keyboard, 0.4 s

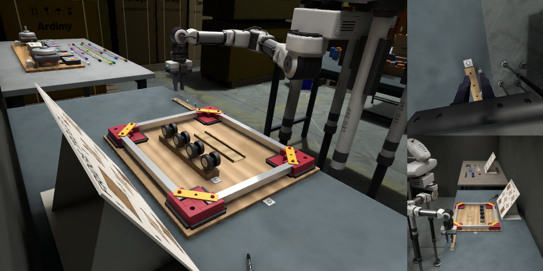R -95 372 1214, 0 100 0, 81 0 59, 23. Base. Camera 420, 2 45 89, 100 -5 0

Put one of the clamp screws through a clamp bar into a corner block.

> d8 f24 w7
